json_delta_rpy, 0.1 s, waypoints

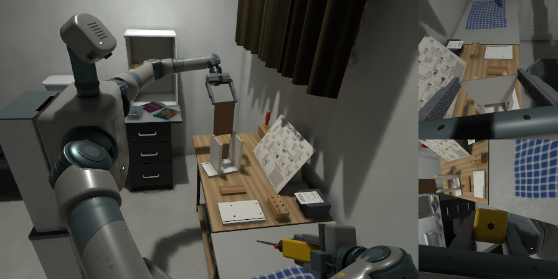R 569 -407 395, 0 72 -69, -15 -69 -71, 42. L 586 519 398, 16 -75 -64, -98 -21 1, 119. Base. Camera 272 -763 909, 16 85 -50, 99 -16 4

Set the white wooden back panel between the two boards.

{"right": {"position": {"x": -0.1, "y": -0.7, "z": 0.7}, "rotation": {"roll": 0.1, "pitch": 0.0, "yaw": 0.0}, "grip": 0.25}, "left": {"position": {"x": -1.0, "y": 1.3, "z": -37.9}, "rotation": {"roll": 0.1, "pitch": -0.1, "yaw": -0.1}, "grip": 0.85}, "base": {"forward": 0.0, "left": 0.6, "turn_left": 0.0}}
